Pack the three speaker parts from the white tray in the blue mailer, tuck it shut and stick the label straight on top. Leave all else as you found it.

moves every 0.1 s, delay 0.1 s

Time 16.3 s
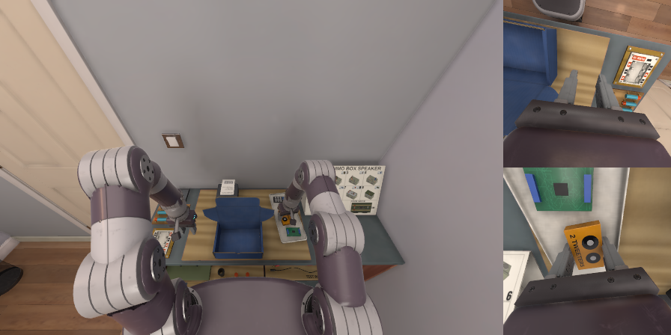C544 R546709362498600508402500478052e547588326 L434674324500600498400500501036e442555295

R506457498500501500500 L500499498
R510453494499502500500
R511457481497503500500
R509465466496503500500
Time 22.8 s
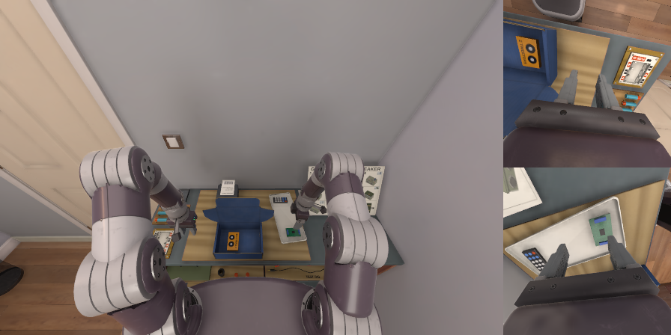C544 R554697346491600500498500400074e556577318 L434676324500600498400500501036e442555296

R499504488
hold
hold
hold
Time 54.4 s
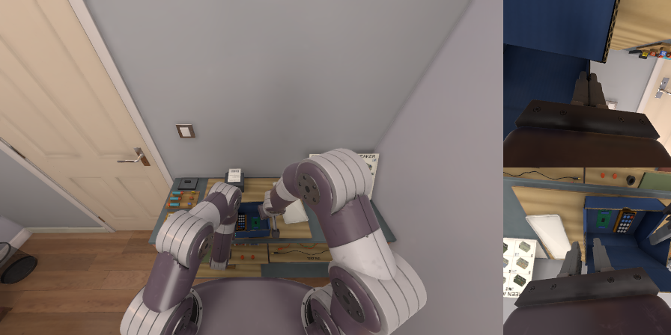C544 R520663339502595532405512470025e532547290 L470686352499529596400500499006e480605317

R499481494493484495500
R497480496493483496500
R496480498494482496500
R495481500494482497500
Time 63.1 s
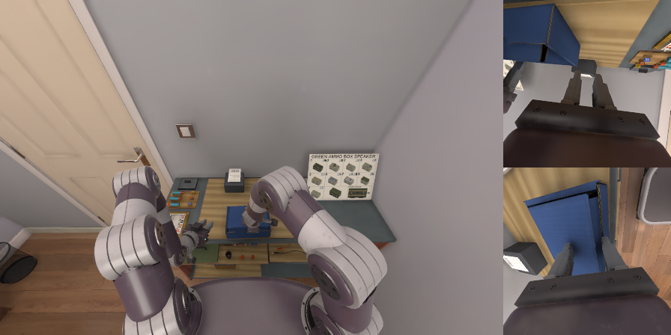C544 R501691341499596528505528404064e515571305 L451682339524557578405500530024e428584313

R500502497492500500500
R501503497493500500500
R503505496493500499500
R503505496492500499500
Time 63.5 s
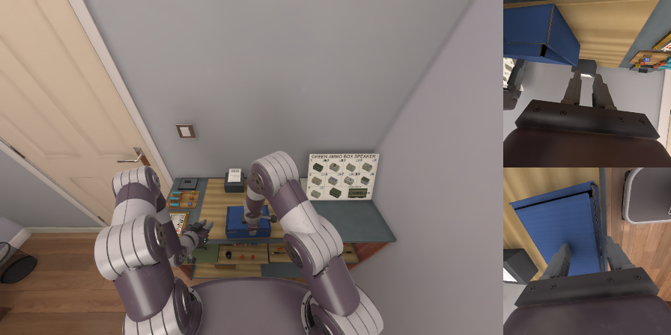C544 R501692340499598517505517402064e514571311 L451682339524557578405500530024e428584312

R502507497491500500500
R500508497492500500500
R500508497495500500500
R500507498
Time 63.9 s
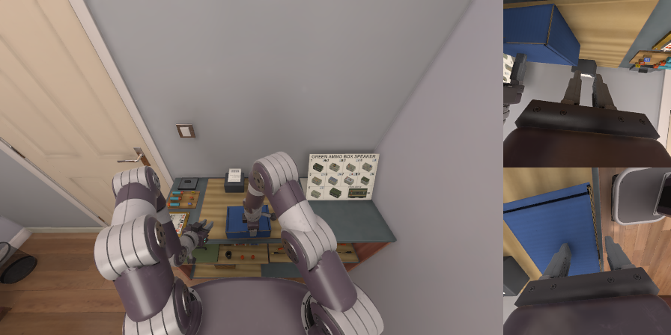C544 R501695340500600506505506400064e515574313 L451682339524557578405500530024e428584312

R501507498
R501507498
hold
R501507498
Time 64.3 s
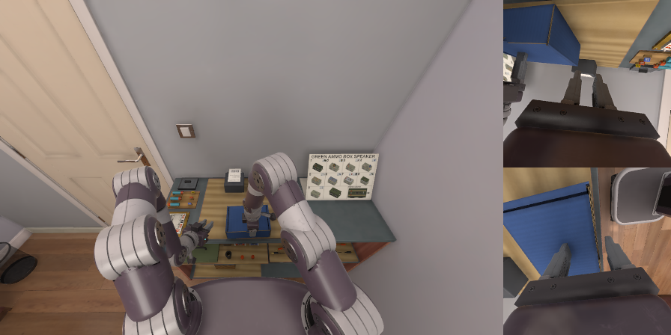C544 R501695340499600507505507400064e514574314 L451682339524557579405500530024e428584313

hold
hold
R501501498 L497500514499498500540
R501495498 L494500530498496500540
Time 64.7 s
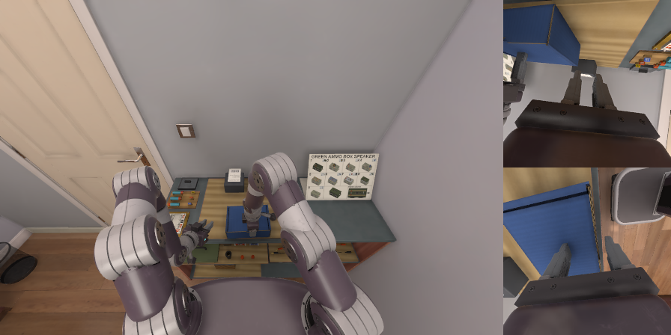C544 R501695340499600507505507400065e514574314 L451683340524557578404500529027e429584314

R501486498 L492500541497495500540
R501478499499500500463 L491500545496494501530
R501478498 L490500547495493501500
R501481498 L490500548496493501500
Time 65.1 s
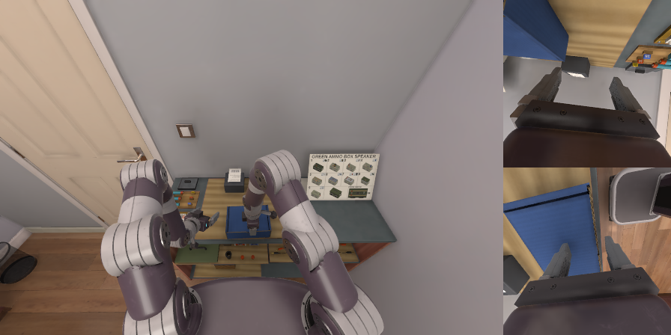C544 R501689339500600505505505400064e517568310 L446683358518561577402501522094e436578316

R500484500 L490500548496493501500
R500486501 L489501549495493501500
R501491499 L489501549495493501500
L490500548496493501500
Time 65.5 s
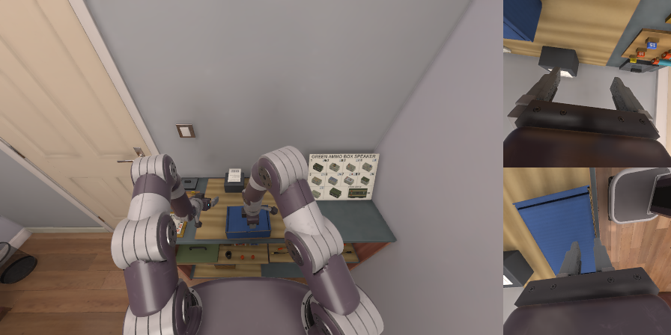C544 R501682339500600505505505400027e518564307 L441684380509566574401501512094e440579320

L490500548496493501500
L490501547496493501500
L491500539497494501500
L493500529497496501500
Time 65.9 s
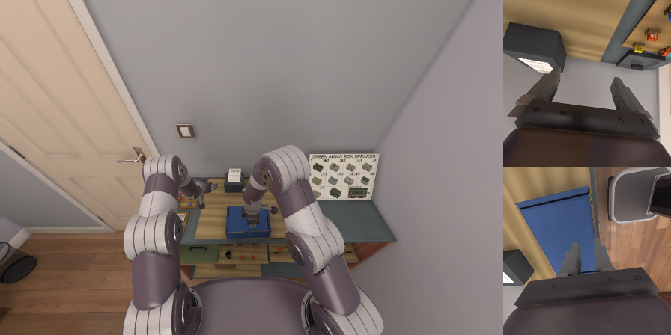C544 R501682339500600505505505400027e518564307 L437685401502571571400501501094e442585324

L496499515
L499499504500499501500
hold
hold
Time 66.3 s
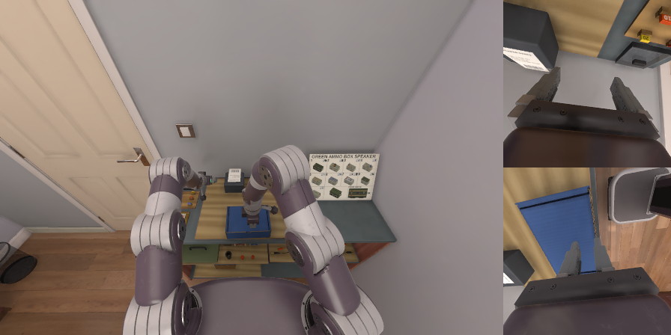C544 R501682339500600505505505400027e518564307 L435685407499572569400500498094e443587326

hold
hold
B502497500
B508488500
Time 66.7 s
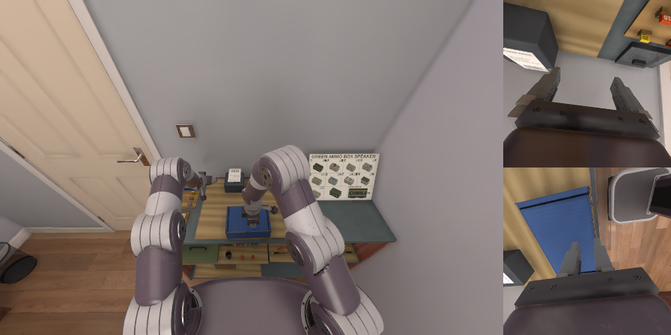C544 R501682339500600505505505400027e519564307 L435685407499572569400500498094e443587326

B516476500
B523465501
B529457501
B532452500
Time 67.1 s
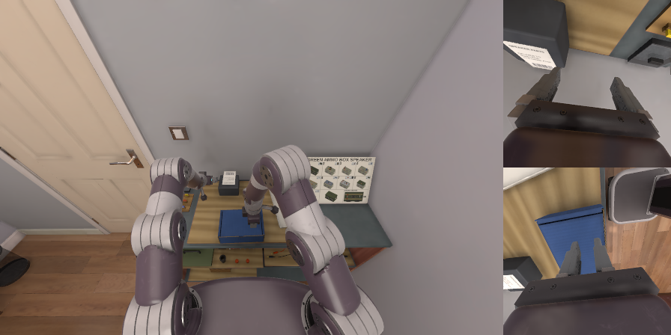C544 R502682340500600505505505400027e519564308 L436685408499572569400500499094e444587327

B532452500
B530456501
B525463501
B518472500
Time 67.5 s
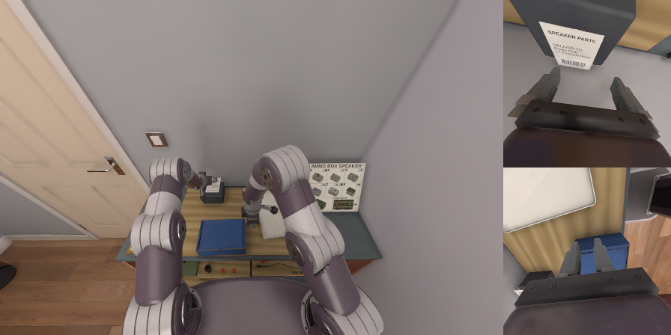C544 R501682338500600505505505400027e517564306 L434685407498572569400499498094e442587325

B510484500
hold
hold
hold
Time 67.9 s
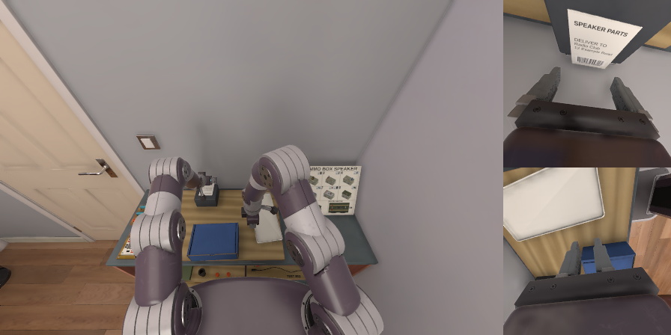C544 R501682338500600505505505400027e517564307 L434684407499572569400500498094e442587325

hold
hold
hold
R501499499
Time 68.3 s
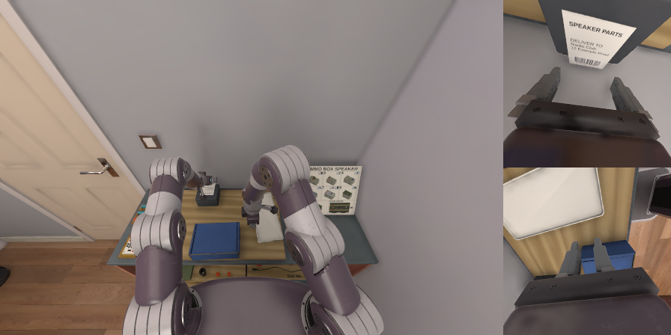C544 R501682339500600505505505400027e518564307 L435685407499572569400500499094e443587325

hold
hold
hold
L502507506
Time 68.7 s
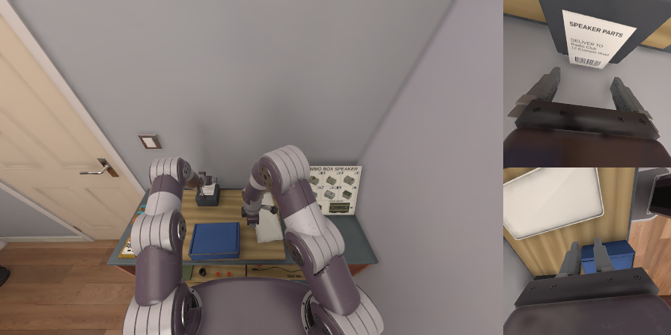C544 R501682339500600505505505400027e518564307 L435685407499572569400500498094e443587326

L502515513500501500500
L501516511
L500512507
L501510504
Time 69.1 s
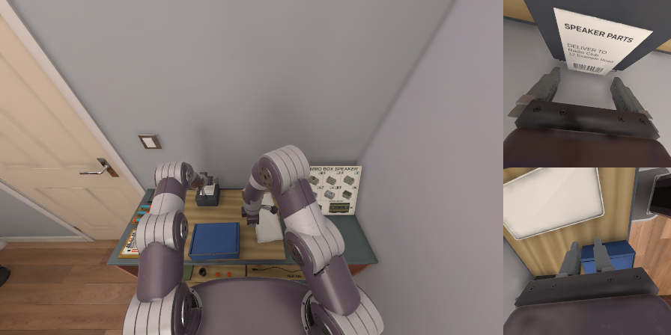C544 R501682339500600505505505400027e518564307 L435691412499572569400500499094e443595328

L501508502
L501505500
hold
hold
